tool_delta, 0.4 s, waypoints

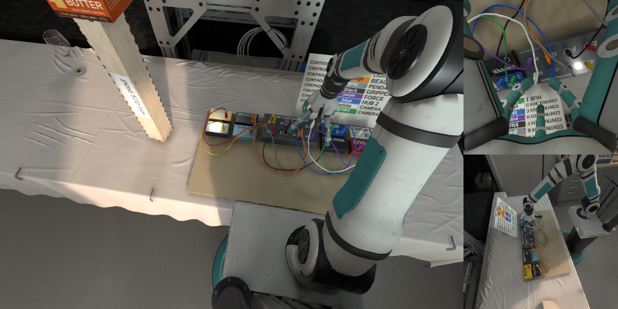R 321 670 509, 0 100 1, -20 -1 98, 135, tips 0 -118 127, 112 -37 129, 13 18 146, -51 69 147, -21 -7 146. Base. Camera 870, 0 88 47, 100 0 0

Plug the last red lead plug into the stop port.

done
